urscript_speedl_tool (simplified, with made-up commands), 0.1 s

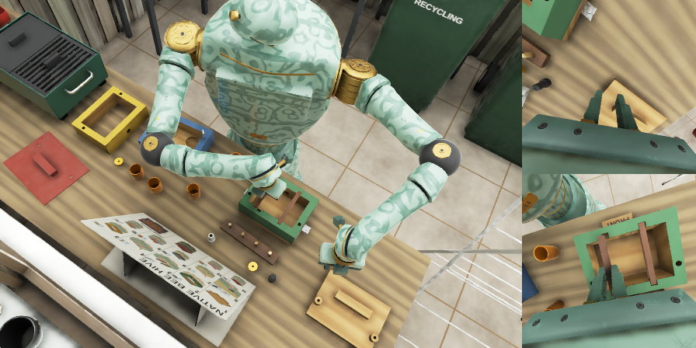R 89 1055 502, 13 97 20, 82 1 -58, 11. L 274 1078 282, 0 100 -1, 99 0 -14, 25. Base. Camera 1175, 6 88 47, 100 -7 0

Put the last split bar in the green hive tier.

right: speedl(in_tool([0.014, 0.021, 0.018, 0.00, 0.06, -0.06]), a=5)
right: rq_move(255)
left: speedl(in_tool([0.000, 0.000, 0.000, 0.00, 0.00, 0.00]), a=5)
left: rq_move(198)
set_base([0.000, 0.000, 0.00])
